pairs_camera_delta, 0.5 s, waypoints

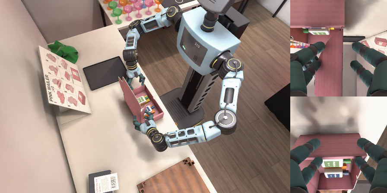R -58 -79 1172, 13 70 70, 88 -40 24, 58, tips 18 -37 131, 19 38 131, -19 37 131, -19 -37 131. L -25 120 1018, -42 -43 80, -88 40 -25, 42, tips 19 29 131, 19 -29 131, -19 -40 131, -19 30 131. Base. Camera 1886, 2 -49 -87

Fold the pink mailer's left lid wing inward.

R: position x=+0 y=+4 z=+6 rotation rx=+0.6 ry=-0.8 rz=+0.3 thumb thumb_x=+0 thumb_y=-1 thumb_z=+0 index index_x=+0 index_y=+0 index_z=+0 middle middle_x=+0 middle_y=+1 middle_z=+1 ring ring_x=+0 ring_y=+0 ring_z=+0 | L: position x=-8 y=-9 z=+5 rotation rx=+0.0 ry=+0.0 rz=-0.2 grip=-16 thumb thumb_x=+0 thumb_y=-10 thumb_z=+0 index index_x=+0 index_y=+7 index_z=+0 middle middle_x=+0 middle_y=+0 middle_z=+0 ring ring_x=+0 ring_y=-9 ring_z=+0
